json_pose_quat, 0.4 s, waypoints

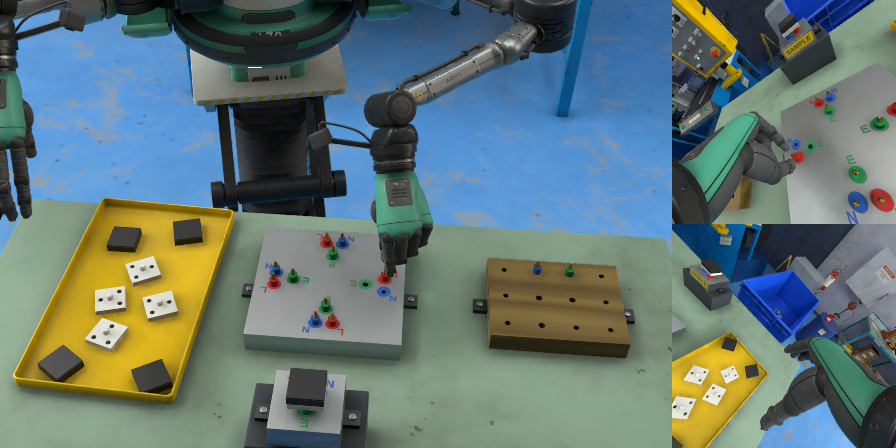R 539 -344 272, 0 0 -100, 100 0 0, 96, tips 15 -12 123, 21 106 124, 4 106 125, -13 107 122, -28 104 102. L 554 125 70, 1 0 -100, -100 0 -1, 6, tips 15 -32 125, 15 -61 126, 7 -45 63, -10 -42 56, -22 -41 51. Base. Camera 1456 -86 997, -73 11 -68, 15 99 0
{"right": {"position": [0.539, -0.344, 0.272], "rotation": [0.000, -0.707, -0.707, 0.000], "gripper": 0.096, "thumb": [0.015, -0.012, 0.123], "index": [0.021, 0.106, 0.124], "middle": [0.004, 0.106, 0.125], "ring": [-0.013, 0.107, 0.122], "little": [-0.028, 0.104, 0.102]}, "left": {"position": [0.554, 0.125, 0.070], "rotation": [0.005, -0.708, 0.706, -0.005], "gripper": 0.006, "thumb": [0.015, -0.032, 0.125], "index": [0.015, -0.061, 0.126], "middle": [0.007, -0.045, 0.063], "ring": [-0.010, -0.042, 0.056], "little": [-0.022, -0.041, 0.051]}, "base": [0.000, 0.000, 0.000]}

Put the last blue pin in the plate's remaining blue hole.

{"left": {"position": [0.560, 0.199, 0.100], "rotation": [0.006, -0.708, 0.706, -0.007], "gripper": 0.011, "thumb": [0.015, -0.028, 0.125], "index": [0.015, -0.065, 0.126], "middle": [0.006, -0.043, 0.070], "ring": [-0.010, -0.041, 0.064], "little": [-0.022, -0.040, 0.057]}}
